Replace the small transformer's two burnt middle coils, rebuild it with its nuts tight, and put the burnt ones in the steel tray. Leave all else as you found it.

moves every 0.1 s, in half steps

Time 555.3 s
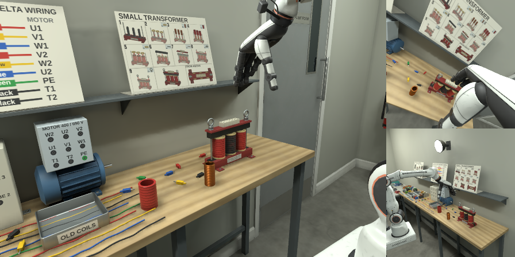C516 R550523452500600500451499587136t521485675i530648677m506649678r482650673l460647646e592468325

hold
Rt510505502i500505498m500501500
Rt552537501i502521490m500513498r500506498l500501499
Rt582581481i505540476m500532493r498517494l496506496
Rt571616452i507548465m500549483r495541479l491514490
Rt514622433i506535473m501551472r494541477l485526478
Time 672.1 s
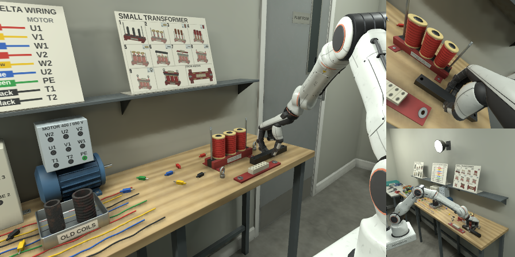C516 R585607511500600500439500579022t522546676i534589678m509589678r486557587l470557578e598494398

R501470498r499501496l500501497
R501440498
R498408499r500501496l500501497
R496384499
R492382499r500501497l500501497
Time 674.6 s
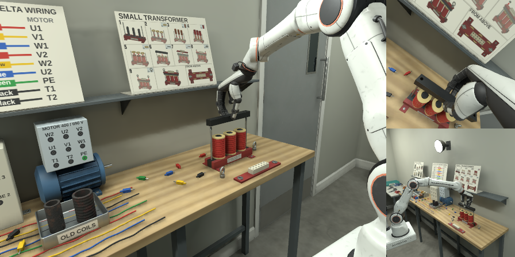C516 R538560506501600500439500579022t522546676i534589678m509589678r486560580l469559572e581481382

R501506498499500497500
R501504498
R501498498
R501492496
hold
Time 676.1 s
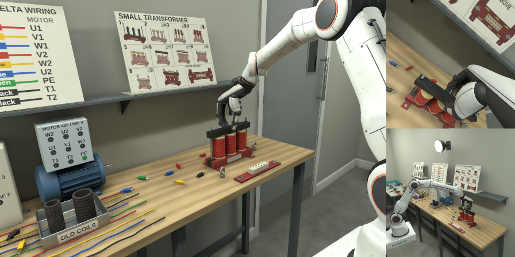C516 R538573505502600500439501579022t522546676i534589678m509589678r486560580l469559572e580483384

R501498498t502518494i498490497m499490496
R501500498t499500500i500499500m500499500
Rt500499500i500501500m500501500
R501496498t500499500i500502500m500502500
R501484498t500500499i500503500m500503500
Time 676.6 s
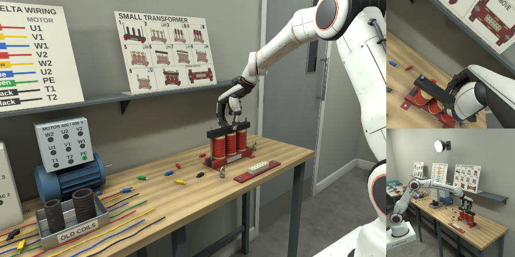C516 R538572506501600500439501579027t521543677i534591678m509591678r486560580l469559572e580483384

R504470495t500499500i500503500m500503500
R518462474t500492500i500508500m500508500r500500504l501498504
R537462452t500488500i500510499m500510499r500498505l500498504
R552474434t500490500i500508500r500496507l501498508
R557492423r500498508l501499506
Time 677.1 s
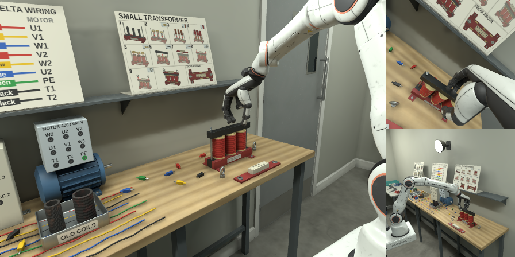C516 R546564495501600501439500579049t521532676i534602678m509602678r486557586l469556579e584477374

R561508420m500501500l500500505
R560520422497500501500r500501505l500500502
R552542432r500500503l500500502
R543562441497500501500r500500503
R532578458l501500502
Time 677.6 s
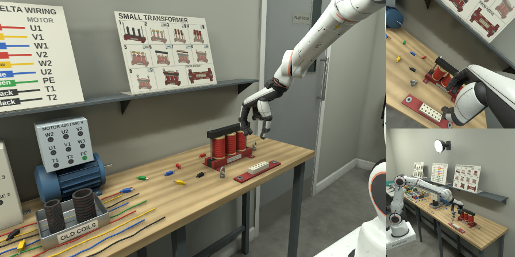C516 R560575477500600501439499579050t521531676i534602678m509602678r486557593l469556583e589471359

R523586472l501499501
R512584483l501499501
R508576490
R504556495
R501536496
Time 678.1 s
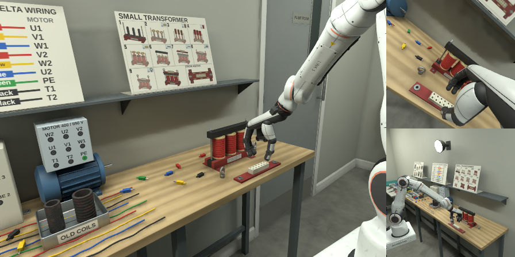C516 R563595474500600500439500579050t521531676i534602678m509602678r486557594l470555584e589473365

R501518496
R501504498
hold
hold
R501518498499500502500t500504500i500494500m500495500
R501536498
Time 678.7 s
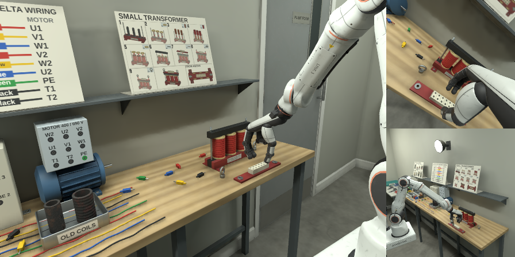C516 R563598474500600500439500579048t521532676i534601678m509601678r486557594l470555584e589474367

R501542498t500504500i500494500m500495500
R500532500t500503500i500494500m500495500
R501518498t500503500i500494500m500495500
R501504498t500503500i500494500m500495500
Rt500504500i500494500m500495500
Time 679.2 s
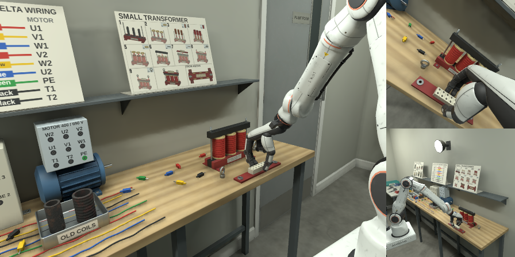C516 R563605474499600499439500579033t522537676i534591678m509593678r486557594l470555584e589476372

Rt500504500i500499499m500495500
Rt500504500i499499499m500495500
Rt500504500m500501500
Rt500504500i499500500m500501500
Rt500504500
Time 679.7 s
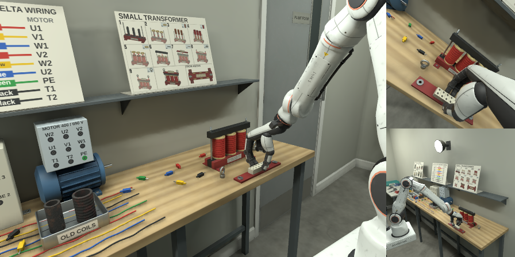C516 R563605474499600500439500579026t522543676i533590678m509591678r486557594l470555584e589475372

Rt500504500
Rt499504500
Rt499500500m500499500
Rt501513496i499493498m499492497r499500498l500500498
Rt503526491i498486496m499485494r500500496l500500496
Rt504536486i498481494m499481492r500500496l501500496
R500496500r500500496l501501496
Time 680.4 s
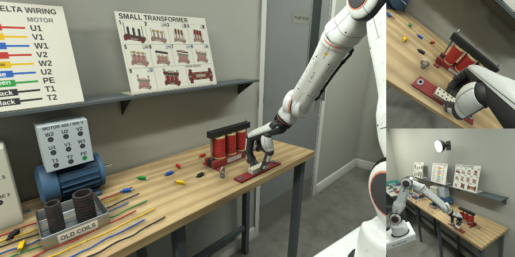C516 R563605474499600500439500579020t522548676i533589678m509589678r486557591l470555581e589476372

R501486498t504535486i498482494r500500496l501501496
R501470498r500500496
R500440500r500501496l500501497
R499416504m499482492r500501496l500501497
R495396509
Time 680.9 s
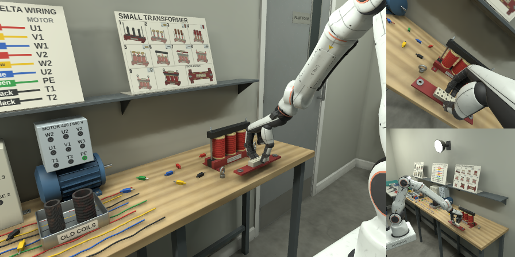C516 R562595474499600500439500579020t522548676i534589678m509589678r486557584l470557576e589473366

R488392517r499501496l500501497
R477396528
R469406538
R461416550r500502498l500501499
R454424558
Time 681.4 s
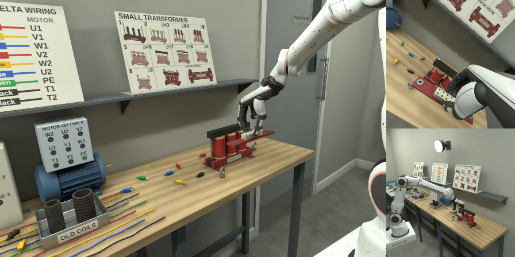C516 R556570483500600499439500579020t522548676i534589678m509589678r486558581l469559573e588472363

R448434562
R447442566r499502499
R446444568
R452450562
R463474548
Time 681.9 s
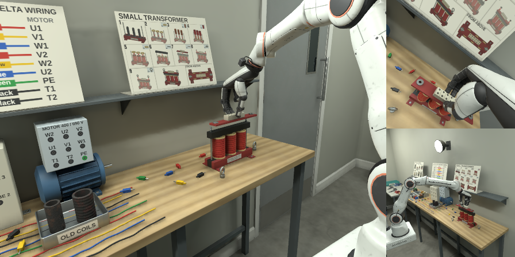C516 R541555501500600498439501579020t522548676i534589678m509589678r485561579l469559572e583479378

R477500530
R487512512
R497506503
R503500499
hold
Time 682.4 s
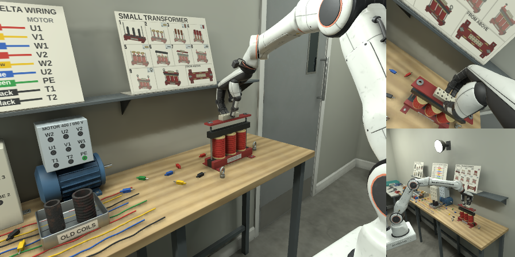C516 R538558506499600499439500579020t522548676i534589678m509589678r485561579l469559572e581482382

hold
hold
R501500496502500501500
R501506496
R501510496
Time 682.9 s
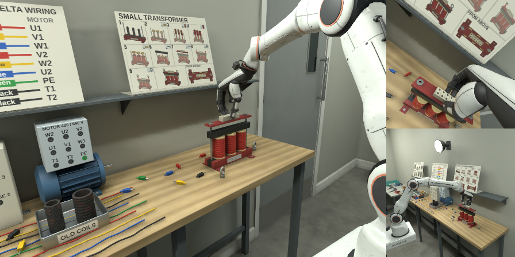C516 R538559505499600500439499579020t522548676i534589678m509589678r485561579l469559572e581481382

R503510499
R503506497
hold
hold
hold
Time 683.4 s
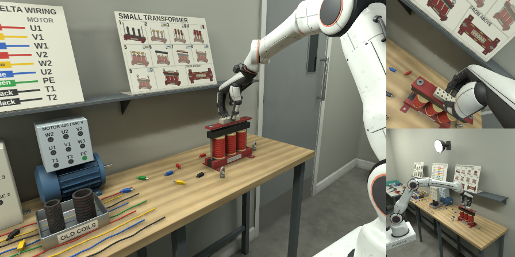C516 R538562505499600500439499579020t522548676i534589678m509589678r485561579l469559572e581481382

R499500497
R499506497
R501510498
R501508498
hold
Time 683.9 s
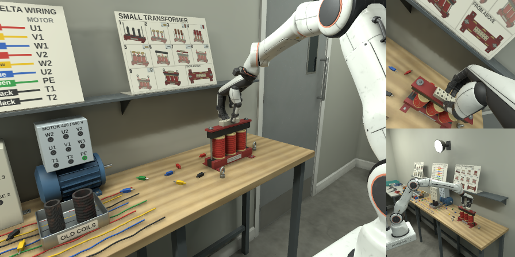C516 R538565506499600500439499579020t522548676i534589678m509589678r485561579l469559572e581482382

R501496496
hold
hold
R501500498t504527490i498486495m499486494
Rt501509498i499495499m500495499
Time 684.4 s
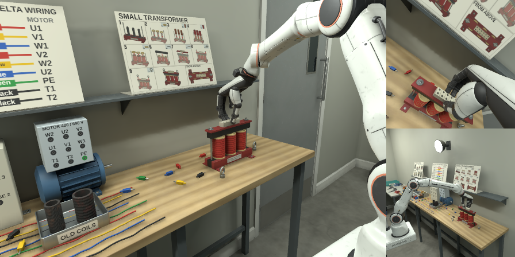C516 R538565505499600500439499579020t522548676i534589678m509589678r485561579l469559572e581482382

R501500498t500499500i500501500m500501500
R501498498t500499500i500501500m500501500
R501490498t500499500i500502500m500502500
R498476493t500499500i500502500m500502500
R489464464505492504500t500493500i500506500m500505500r500499502l500499502
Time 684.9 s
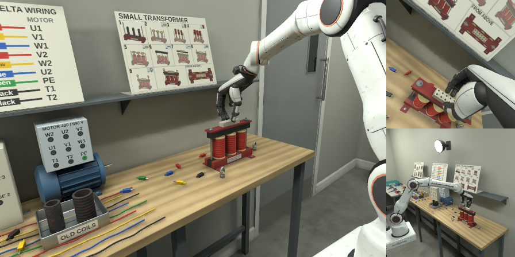C516 R537562504499600501438499579026t522545677i534592678m509592678r485561579l469559572e581481382

R478462431508484507500t500488500i500510500m500510500
R472474407511480510500i500508500m500507500r500497508l501497507
R467490397511478510500i500503500r500498506l501499504
R466508394509478512500r501496506l501498508
R468522399509478512500r501498505l501499506
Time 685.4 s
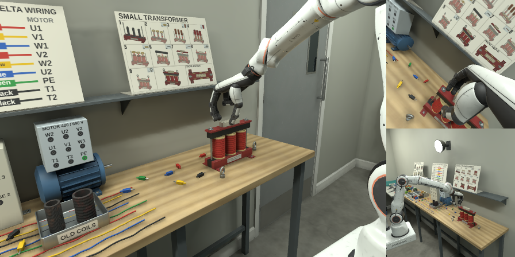C516 R529559479488599511425484565045t522533676i534600678m509600678r486556588l469556580e585471360

R475546417507480511500
R480568431503484510500r500500503
R487582455500490506500r499501502l500500501
R492590474499494504500r499501502
R498590489
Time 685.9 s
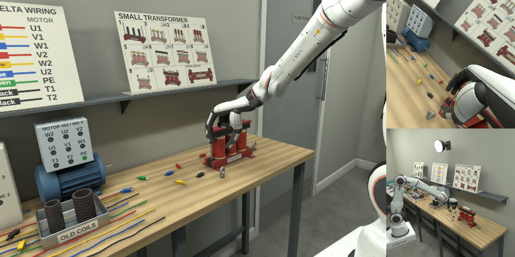C516 R524579466482597513420478556045t522533677i534600678m509600678r486557593l469556584e585470357

R501584496r500501501
R503568499
R501546498r500500501
R501522496
hold
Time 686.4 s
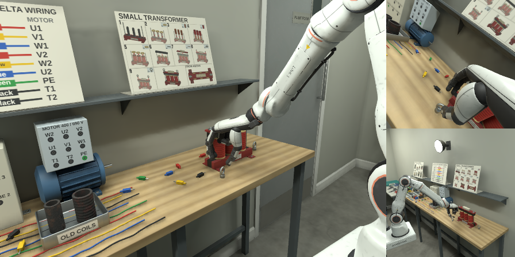C516 R524593466481598512420478556045t522533677i534600678m509600678r486557594l469556584e583473366

R503496499502500501500
hold
hold
R501522498t500503500i500498500m500496499
R501546498t500505500i500496500m500494499
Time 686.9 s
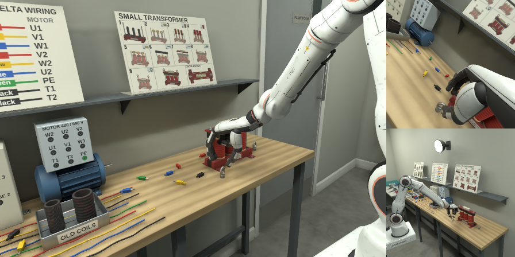C516 R524596466481597513420477556042t522534677i534599678m509598678r486557594l469556584e583474367

R503554499500498500500i500495500m500494500
R503544497t499504500i500495500m500495500
R503524497t499504500i500495500m500495500
Ri500495500m500495500
R501498498t500504500i500495500m500495500
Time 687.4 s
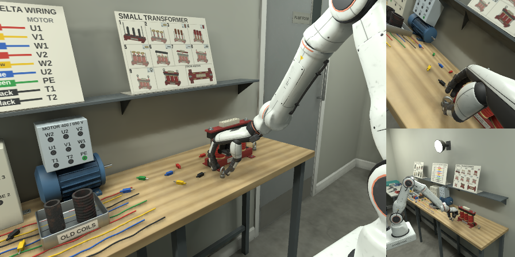C516 R524604466481597513420477555028t521541677i534591678m509589678r486557594l469556584e582476373

Rt500504500i500495500m500495500
Rt500504500i500495500m500495500
Rt500504500i500495500m500495500
Rt500504500i500495500m500495500
Rt500504500i500495500m500495500
